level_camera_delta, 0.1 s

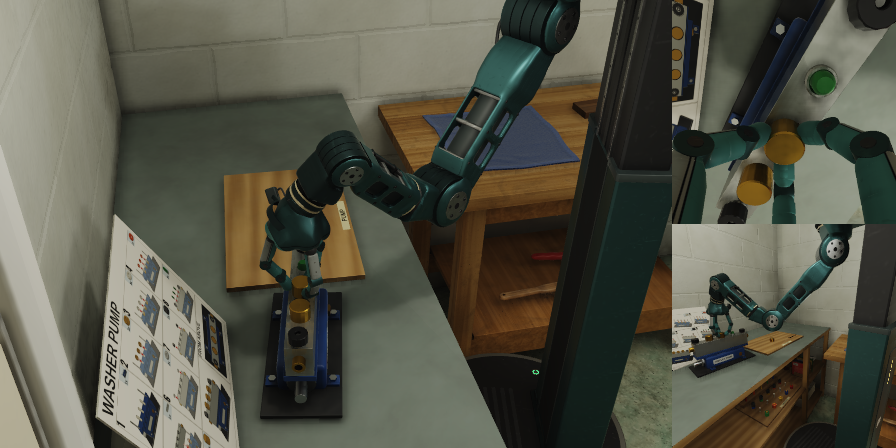R -69 778 943, 0 100 0, 100 0 -2, 25, tips 0 -20 151, 18 11 151, -18 10 151. Base. Camera 934, -1 57 82, 100 2 0

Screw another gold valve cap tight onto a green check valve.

R500499500501507501485t500529482i464479471m537479469 B500500500
